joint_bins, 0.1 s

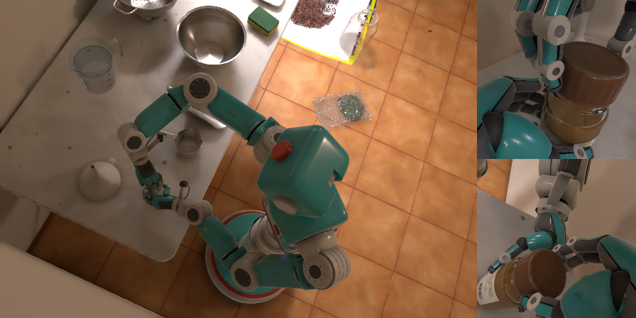R joints 104 64 -113 84 133 -71 -92, 336 -226 98, 0 -1 -100, -15 99 -1, 29, tips 15 11 82, 17 53 83, 3 48 83, -6 28 37, -14 28 34. L joints 42 -9 -75 72 -16 -34 124, 335 -225 45, 5 -88 -47, -100 -5 -1, 35, tips 11 -6 82, 21 -50 83, 4 -52 81, -7 -52 79, -18 -50 72. Torso joints 279. Camera 392 133 1235, -25 -28 -93, -92 36 14

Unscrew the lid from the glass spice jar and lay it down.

124 115 132 115 122 105 98 56 128 128 128 128 128 128 129 129 129 128 128 128 128 128 128 128 128 128 128 128 128 128 79 128 128 128 128 128 128 128 128 128 128 128 128 128 128 128 128
